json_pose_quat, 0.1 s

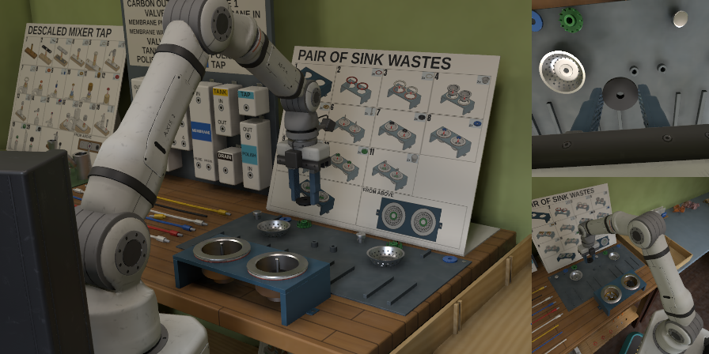R 630 -174 110, 1 -1 -100, -40 -92 0, 41. Camera -828 -525 618, 92 27 -29, 27 -96 -5
{"arm": {"position": [0.630, -0.174, 0.110], "rotation": [0.002, 0.979, -0.203, 0.005], "gripper": 0.041}}

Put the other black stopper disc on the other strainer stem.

{"arm": {"position": [0.582, -0.148, 0.117], "rotation": [0.002, 0.979, -0.203, 0.003], "gripper": 0.035}}
